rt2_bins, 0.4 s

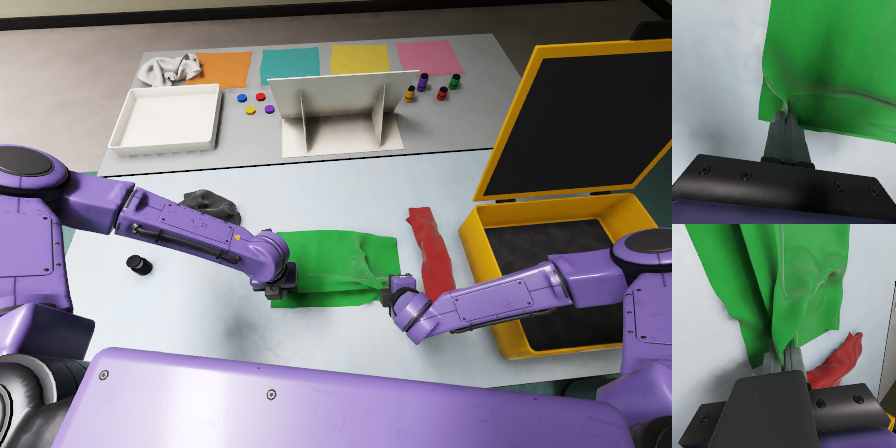R 370 -108 43, 57 12 -82, 81 10 58, 7. L 323 160 56, 0 0 -100, 14 -99 0, 2. Base. Head 6 60. Camera 116 7 771, 49 5 -87, 10 -100 0

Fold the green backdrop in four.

0 124 127 122 129 124 128 255 124 127 121 128 128 128 251 128 128 128 128 128
